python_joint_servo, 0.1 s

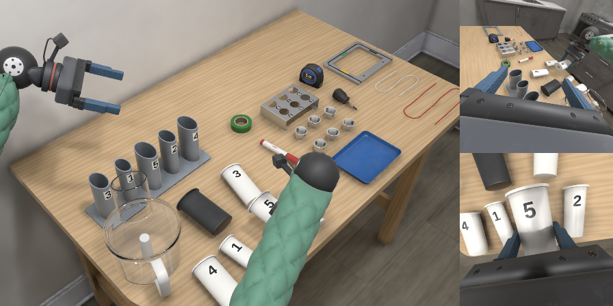R joints 38 26 -28 72 -127 93 -71, 900 -294 83, 1 29 -96, 100 -4 0, 63. L joints 15 -8 6 115 39 -78 139, 801 110 296, 68 -64 -37, -69 -73 0, 110. Torso joints 857. Camera 316 -646 982, 53 46 -71, 66 -75 0
right.servo_j([0.671, 0.454, -0.480, 1.262, -2.218, 1.627, -1.231])
right.gripper.move(0.063)
left.servo_j([0.257, -0.131, 0.101, 2.005, 0.685, -1.362, 2.432])
left.gripper.move(0.110)
torso.move(0.857)

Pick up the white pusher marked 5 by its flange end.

right.servo_j([0.668, 0.452, -0.481, 1.257, -2.220, 1.621, -1.236])
right.gripper.move(0.053)
left.servo_j([0.251, -0.131, 0.102, 2.002, 0.688, -1.356, 2.426])
torso.move(0.881)
